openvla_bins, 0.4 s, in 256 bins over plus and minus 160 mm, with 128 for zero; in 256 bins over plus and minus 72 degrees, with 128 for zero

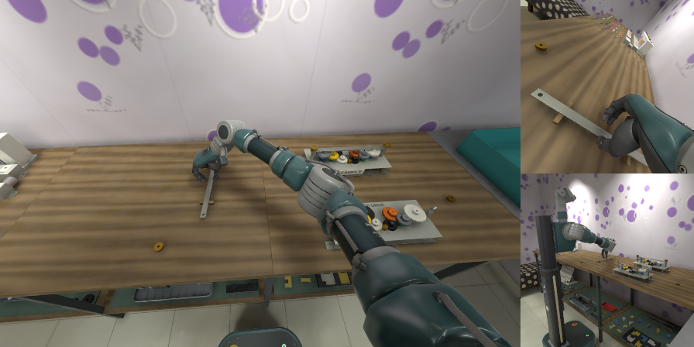R -191 16 718, -1 67 74, -100 -1 0, 27, tips 15 26 124, 24 68 125, 6 68 125, -10 40 66, -21 39 60. Base. Camera 589, 0 -67 -75

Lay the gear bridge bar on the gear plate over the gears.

129 136 141 129 127 127 71 128 128 128 128 128 128 128 128 128 128 128 128 128 128 128 128 128 128
